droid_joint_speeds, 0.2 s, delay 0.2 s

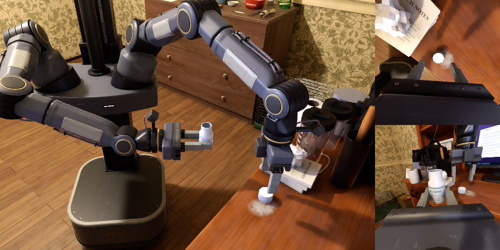R joints -8 100 48 67 79 23 12, 464 371 99, 9 100 0, 100 -9 0, 35. L joints 20 58 -21 41 1 72 54, 591 508 73, 1 0 -100, 99 -11 0, 67. Torso joints 495. Camera 1076 261 591, -81 7 -58, 9 100 0

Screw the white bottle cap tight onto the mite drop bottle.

[0.00, 0.00, 0.00, 0.00, 0.00, 0.00, 0.00, 1.00, 0.01, 0.01, 0.00, -0.02, 0.01, 0.01, 0.02, 0.39, 0.000]
